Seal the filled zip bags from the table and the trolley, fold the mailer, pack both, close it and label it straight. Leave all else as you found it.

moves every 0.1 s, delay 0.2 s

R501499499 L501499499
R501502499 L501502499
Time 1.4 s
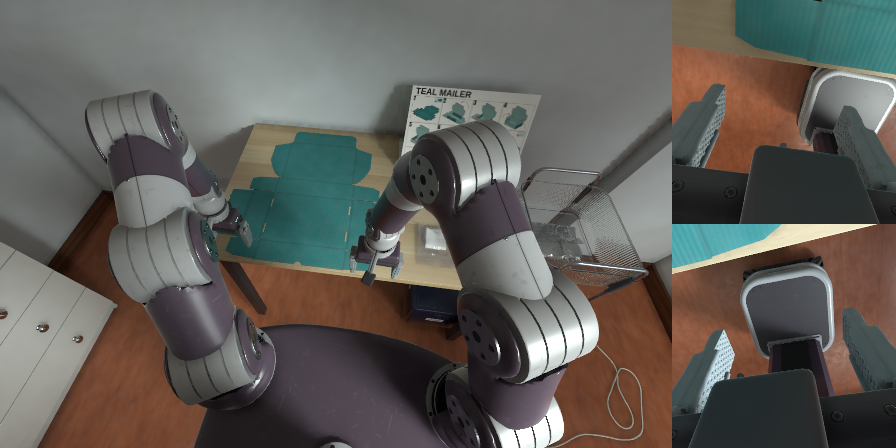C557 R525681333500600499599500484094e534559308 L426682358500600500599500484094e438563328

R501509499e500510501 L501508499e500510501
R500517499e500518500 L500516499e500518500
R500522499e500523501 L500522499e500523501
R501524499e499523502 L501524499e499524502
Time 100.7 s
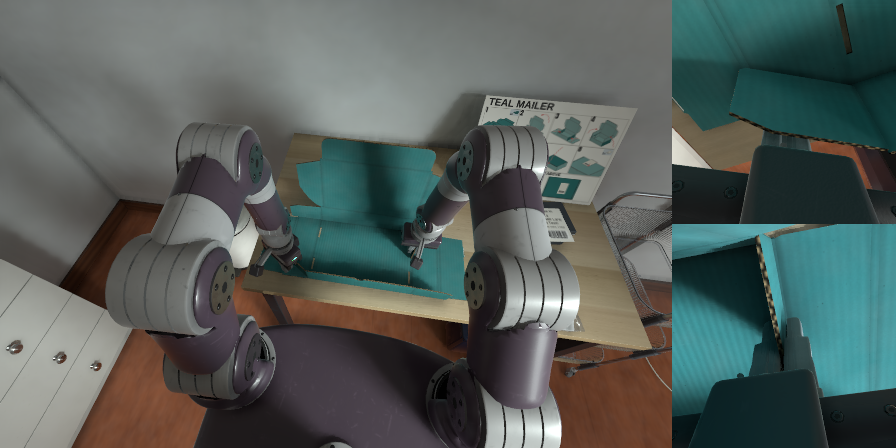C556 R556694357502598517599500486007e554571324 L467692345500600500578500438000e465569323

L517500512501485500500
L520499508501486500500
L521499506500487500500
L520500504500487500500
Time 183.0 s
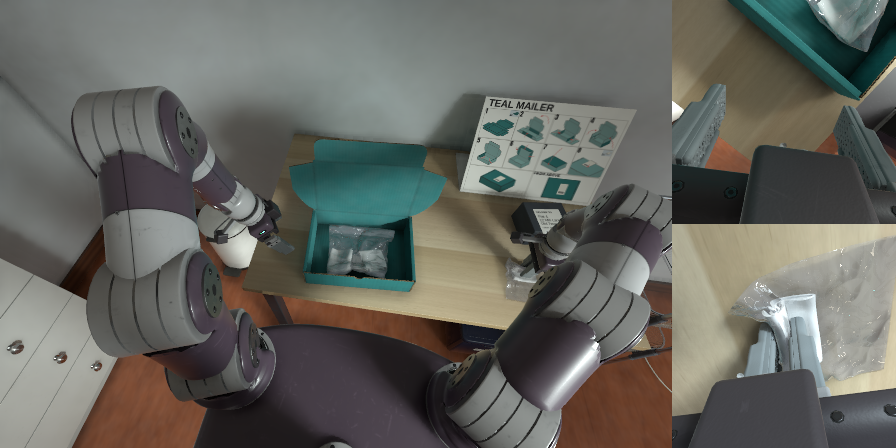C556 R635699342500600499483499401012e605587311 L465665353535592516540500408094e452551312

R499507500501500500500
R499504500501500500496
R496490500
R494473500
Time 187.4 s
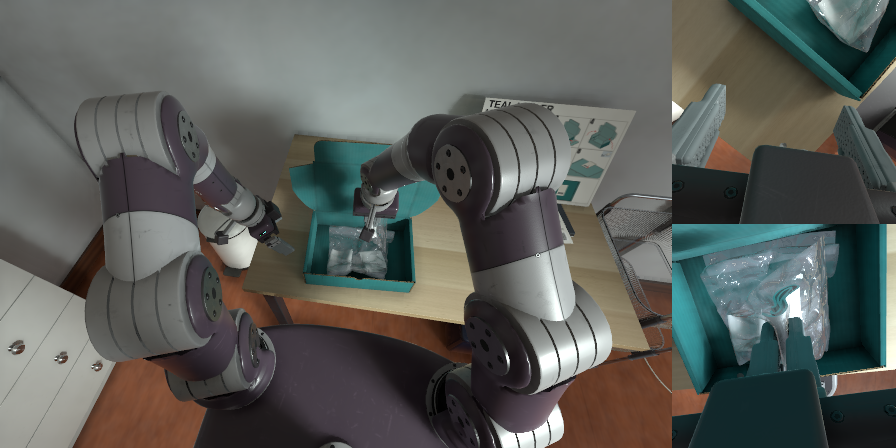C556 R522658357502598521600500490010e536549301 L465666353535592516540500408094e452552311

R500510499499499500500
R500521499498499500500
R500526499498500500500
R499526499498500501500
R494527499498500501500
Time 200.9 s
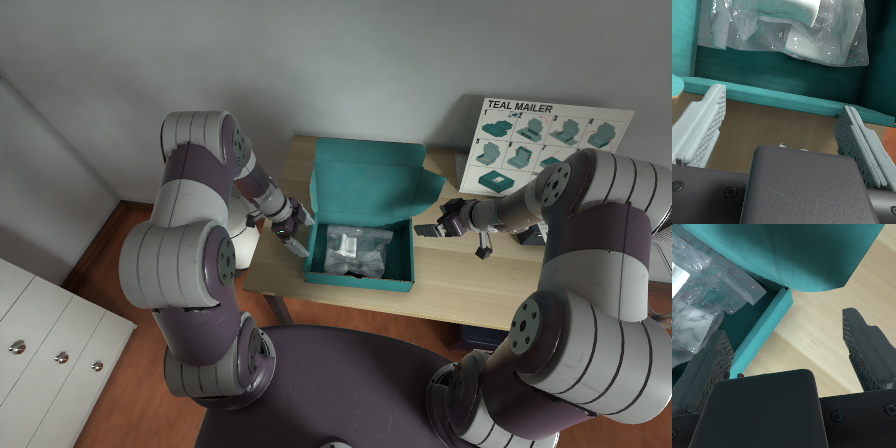C556 R563668369461579548578501563094e571565306 L479681360542591497491500400094e456569329

hold
R499500500500500500500 L499500501500500500500
hold
hold
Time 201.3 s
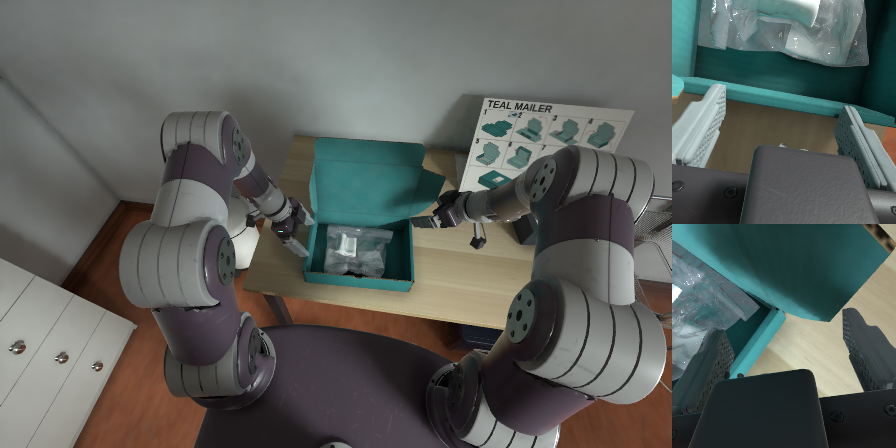C556 R562668372461579548578500563094e571566307 L479681361542590497491500400094e456569329

L500500498
hold
L500502497500500501500
R500499500 L500506496500500502500
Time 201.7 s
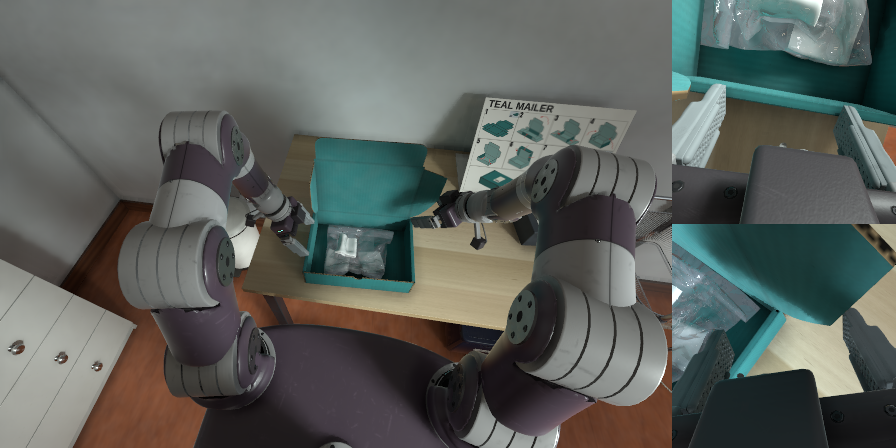C556 R562668372461579548578500563094e571565306 L479681360543590497491500400094e456569328

L500508495500500503500
hold
R500500500
hold
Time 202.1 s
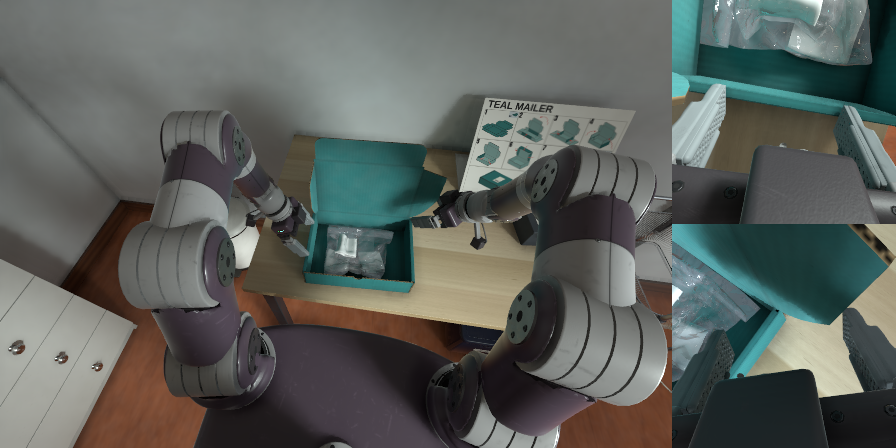C556 R562668372461579548578500563094e571566306 L479681360540591497491501400093e457569328

hold
R491499496
R484500492
R485500484
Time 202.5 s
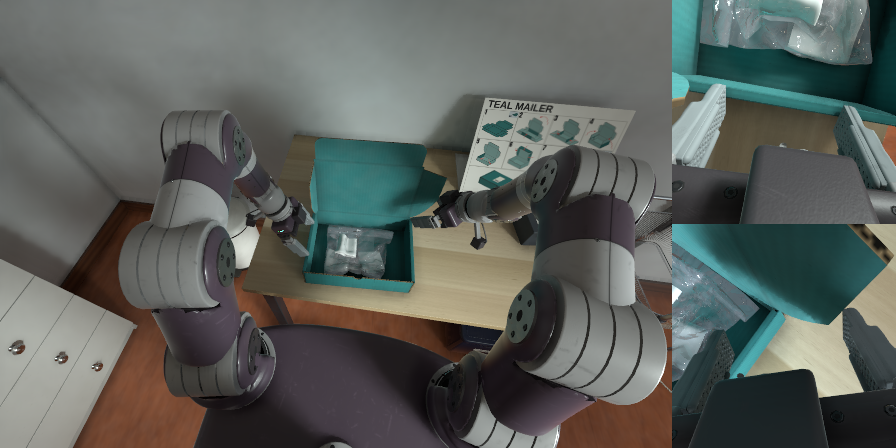C556 R561668371461579548578500563094e570565306 L479681360541591497491500400093e457569328

R489500476
R486501473500499500500
R481502476
R476503481
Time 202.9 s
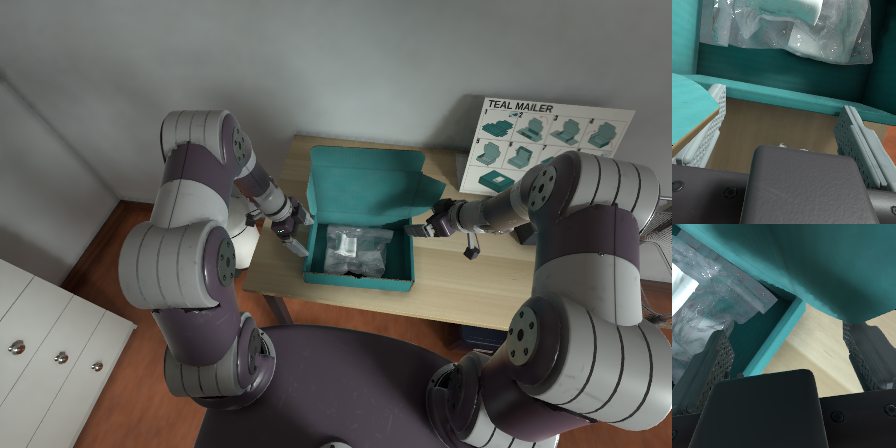C556 R556668363462579548578500562094e567563300 L479681360540591497491500400093e457569328

R474503487
R473503493
R473503499
R475502506
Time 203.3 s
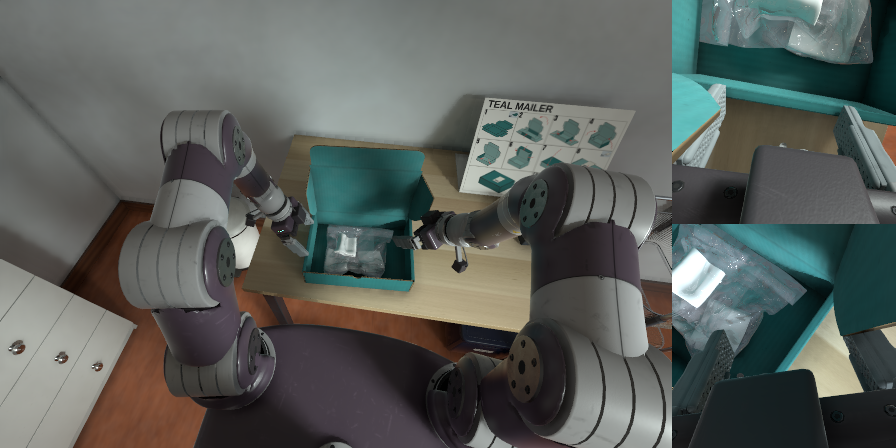C556 R546670357462579548578500562094e561563297 L479681360540591497492500400093e457569328

R477501512
R482500518
R486499522
R492499522
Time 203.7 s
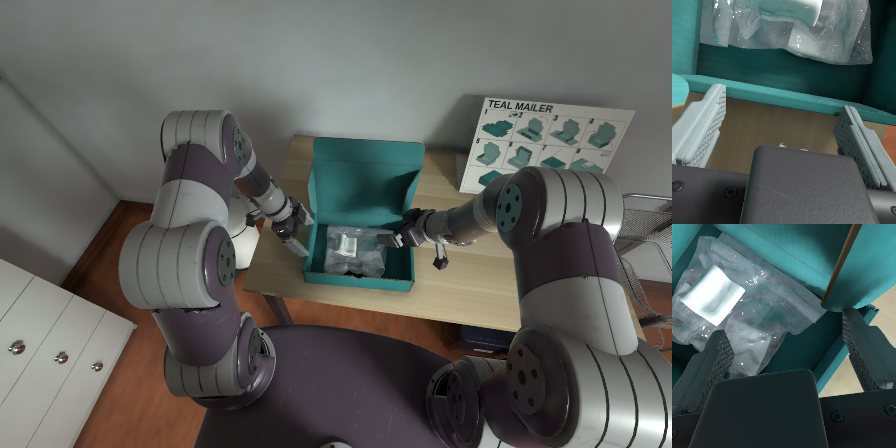C556 R537671362462579547578500563094e556565300 L479681360541591497492500400093e457569328

R496500520
R499501517
R501502514
R501501510
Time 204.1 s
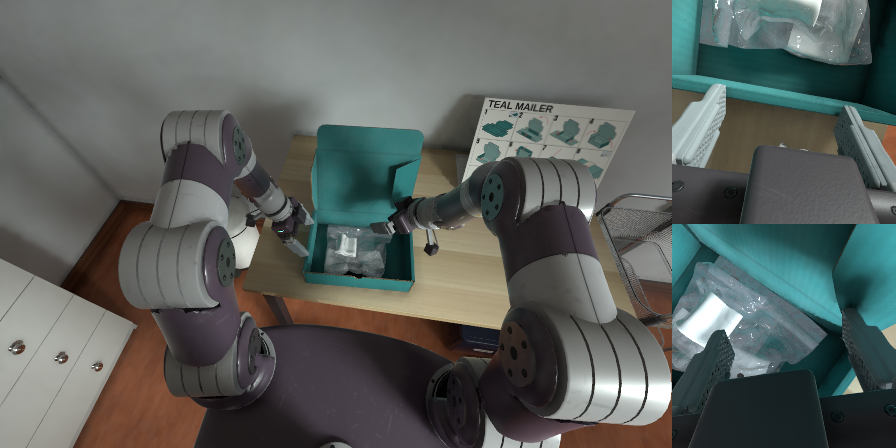C556 R535671370461579547577501563093e555567305 L479681360541591497492500400093e457569328

R501500503
R503498490e502496494
R504497476e502491485 L500507496
R504495470e502490481
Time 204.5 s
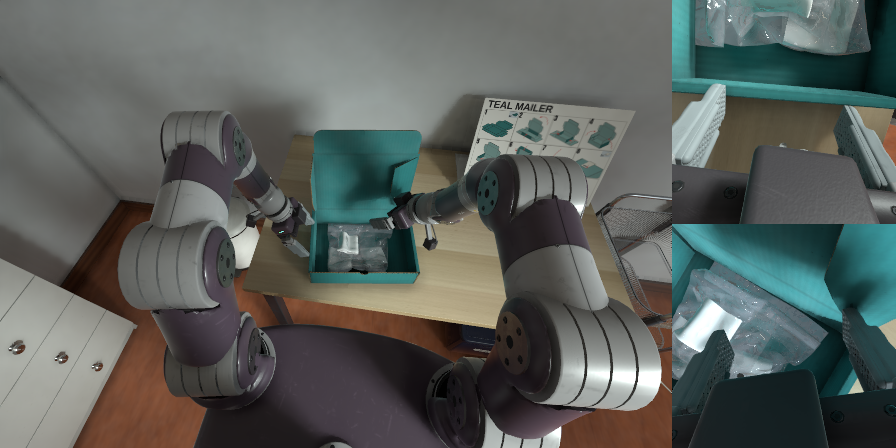C556 R536671371461579547577500563094e556567306 L479682360541591499491502400094e457569328

R506496470e504490481
R517497473
R525499477
R519501486
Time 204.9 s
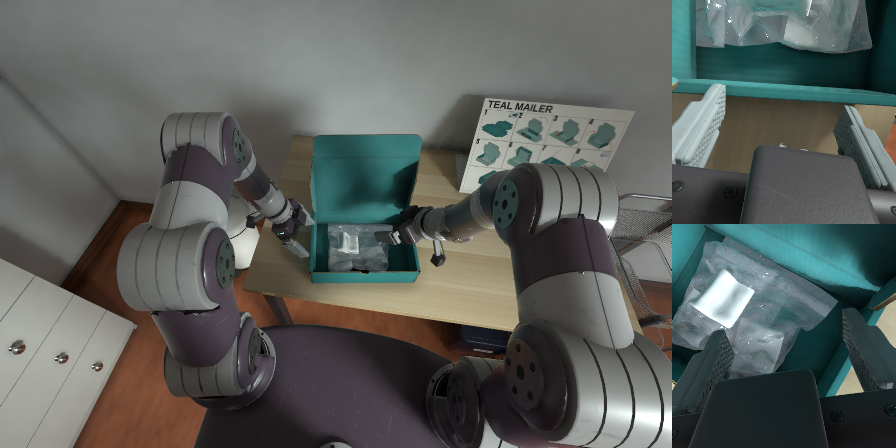C556 R540669359461579548577500563094e558563298 L479682360541591499491503400094e457569328

hold
hold
hold
hold
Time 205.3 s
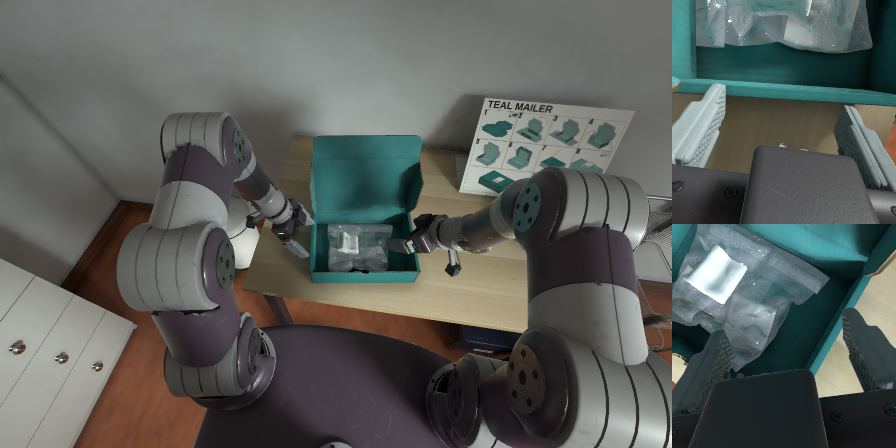C556 R544670356461579548577500563094e561563296 L479682360541591499491503400094e457569328

R504483501500500499460 L500496496
R507467503499501499460 L501488496496499501500
R508461503498501499460 L503486497497494501500
R508461503499500499460 L505491496499489501500
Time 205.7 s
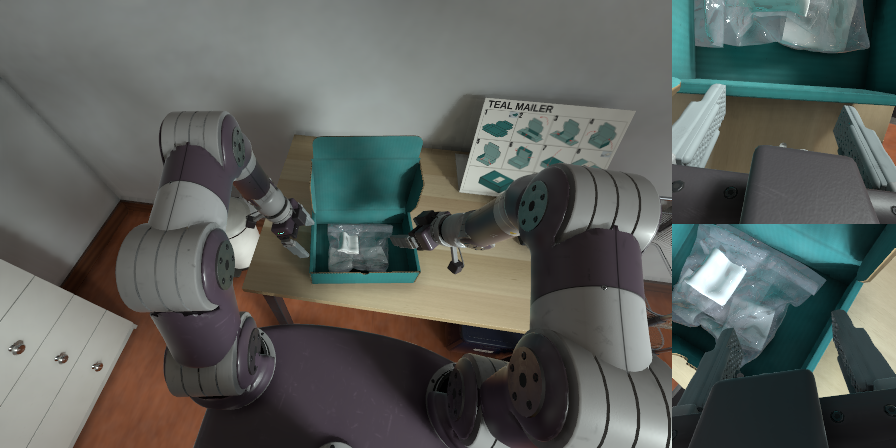C557 R546663356462579547578500563054e561557293 L480680359540591498492501400094e457567326

R508462504499500499460 L504501497499492500500
R507461504498501499486 L502507499
R497457507498503499500 L500509500500500500500
R487452510498504499500 L500507500
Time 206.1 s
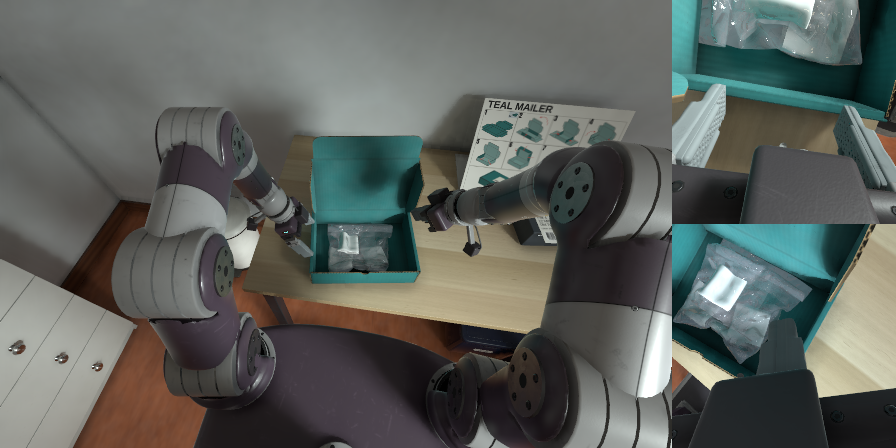C556 R549646358464581546578500562000e560546288 L481680359540592500502499400094e458566325

R482449510498505499500 L500505498
R483450510498506499500 L500505498
R485460513498505499500 L500507498
R487469518498504499500 L500509498
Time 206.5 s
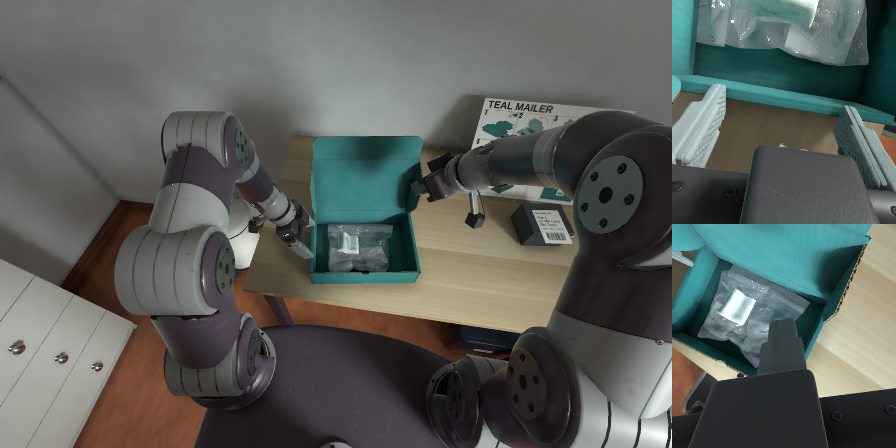C556 R543625363469583546583500556000e555537280 L481682359540591501502501400094e459568326

R488475520498503500500
R488476522499503500500
R488481533
R488488545
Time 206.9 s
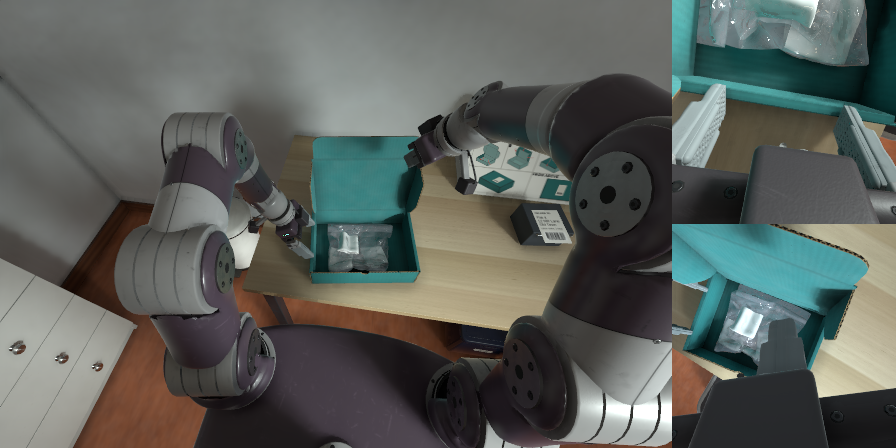C556 R538613372473585545586500551000e553536282 L481682359541591501502501400094e458568327

R490497550500500500500
R493505548
R495517538
R496525526
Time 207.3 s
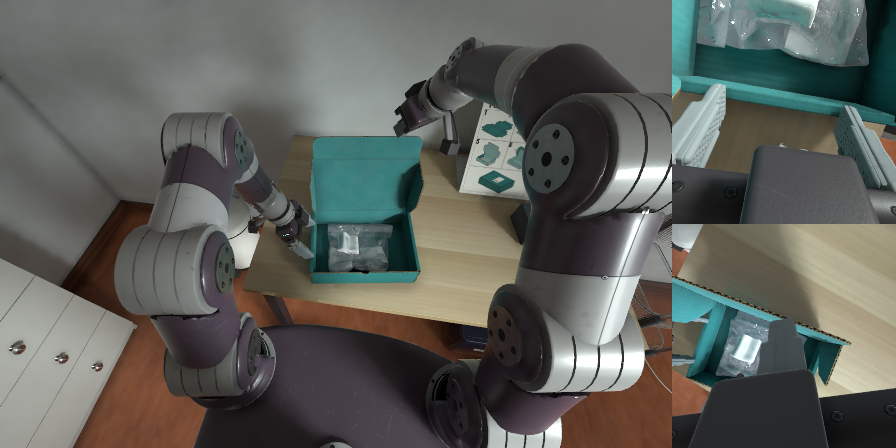C556 R534612391473586544586500551000e551543298 L481682359541591501502501400094e458568326

R498518513
hold
hold
hold
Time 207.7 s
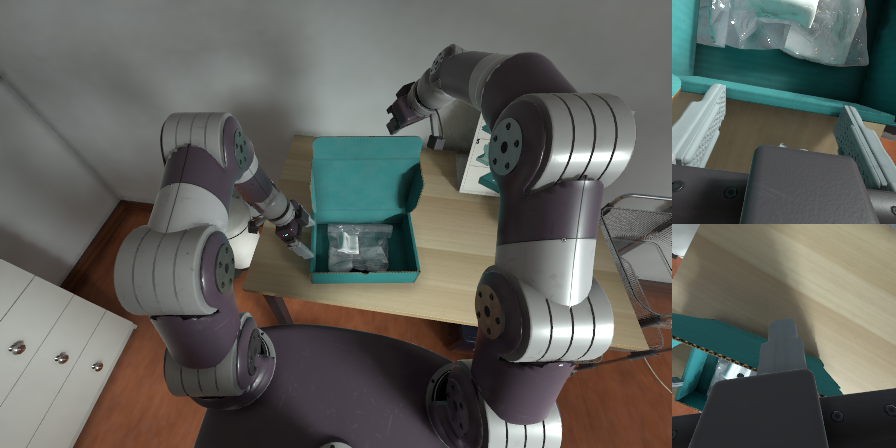C556 R533619398473585545586500551000e551548306 L481682359541591501502501400094e458568326

hold
hold
R500500501
hold
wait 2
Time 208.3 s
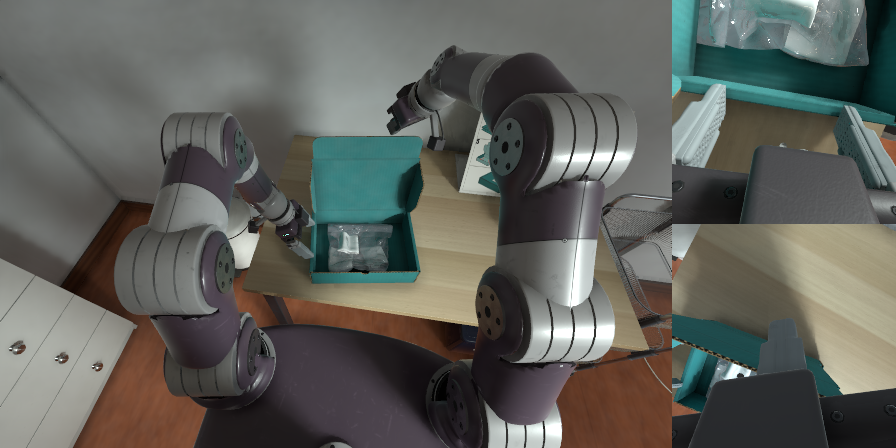C556 R533619398473585545586500551000e551548306 L481682359541591501502501400094e458568327

R498510494
R497517486500499500500
R497511479499498499500
R497509473497497499500
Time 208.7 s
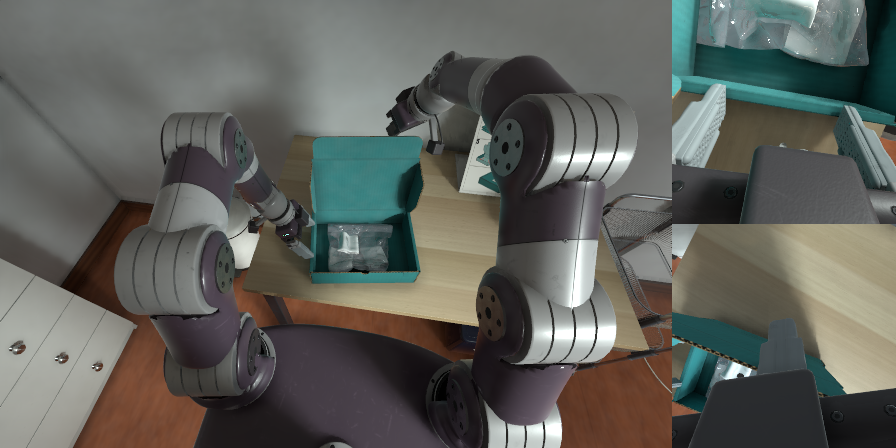C556 R533621396473584546586500551000e551547304 L481682359541591501502501400094e458568327

R496508473497496499500
R495507472497496498500
R491508464496494498500
R487509455496492497500
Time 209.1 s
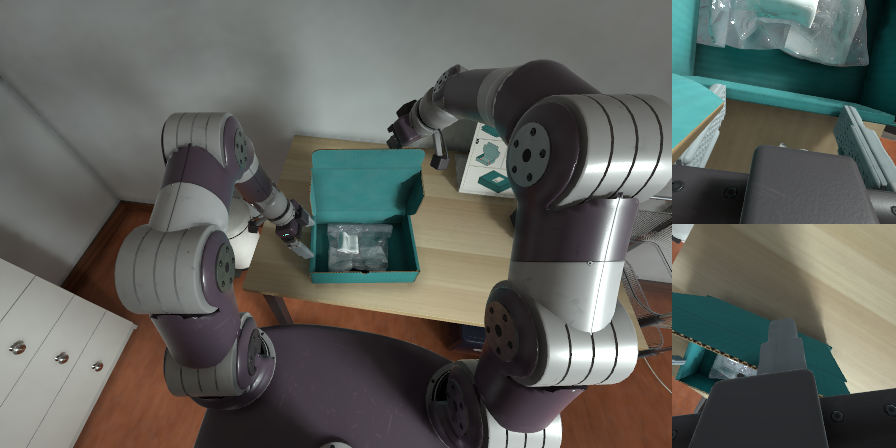C556 R532621384472586542583500555000e550542297 L481682360541591501502501400094e458568327

R485513451495490496500
R485516451494488496500
R486520452495487496500
R486524453496486497500
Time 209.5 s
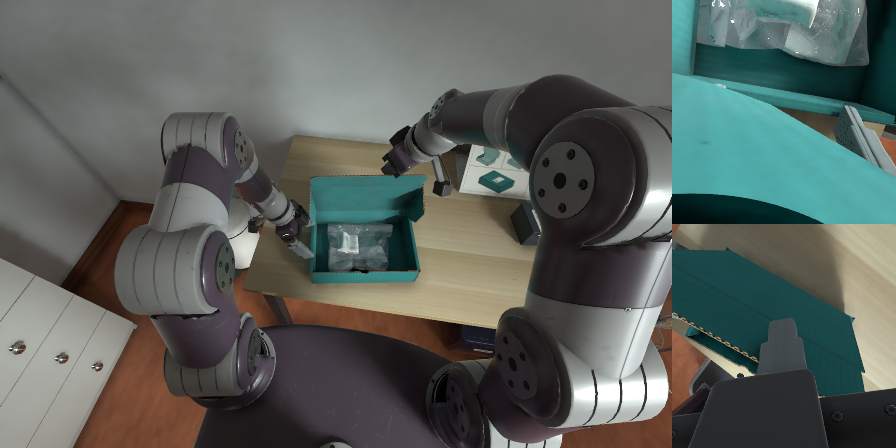C556 R527626363471590533575499567000e549538285 L481682360541591501502501400094e458568327

R486528456496487497500
R486529461497488498500
R487526469498490499500
R488522478499493500500
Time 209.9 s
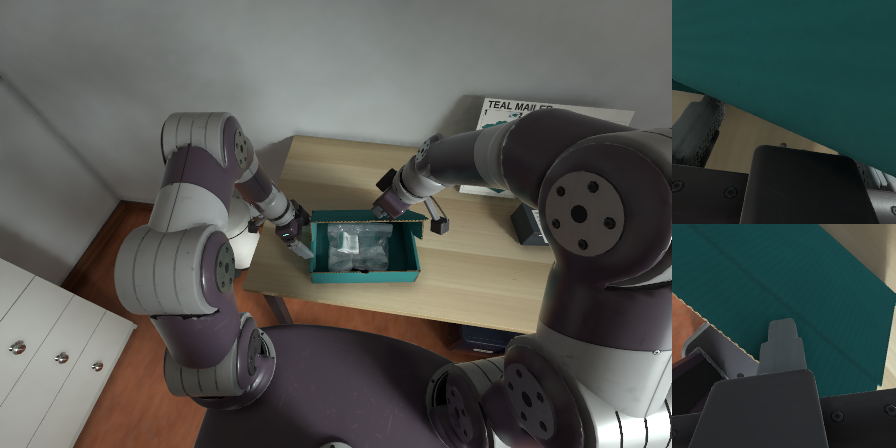C556 R521638344470592524560499580000e548537280 L481682359541591501502501400094e458568327

R489520483499494500500
R488520484499494500500e494505507
R486520485499495501500e493506508
R485521486500495501500
